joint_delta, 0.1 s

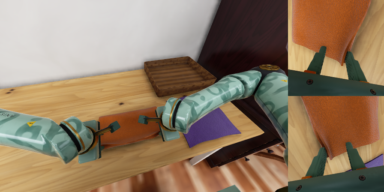R joints 97 42 -98 143 93 -111 50, 397 -140 826, 34 0 -94, 94 -2 34, 41. L joints 113 31 -113 140 89 -94 51, 400 107 825, 34 -2 -94, -94 2 -34, 41. Torso joints 204. Base. Head -14 46. Camera 206 -20 1238, 68 -17 -72, -25 -97 0

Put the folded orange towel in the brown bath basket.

R507503507502522507495511 L509497506499527504494512 E501500
